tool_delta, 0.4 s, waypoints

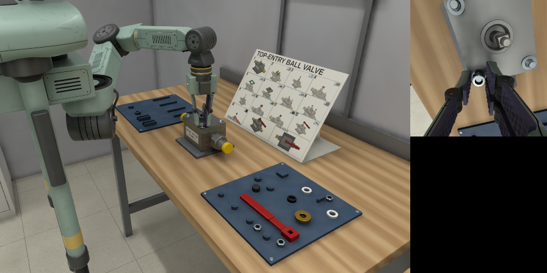R -11 420 938, 0 100 0, 97 0 26, 19. Base. Camera 534, 0 46 89, 100 0 0

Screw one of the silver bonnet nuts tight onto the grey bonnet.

R500500500500500532495 B500500500
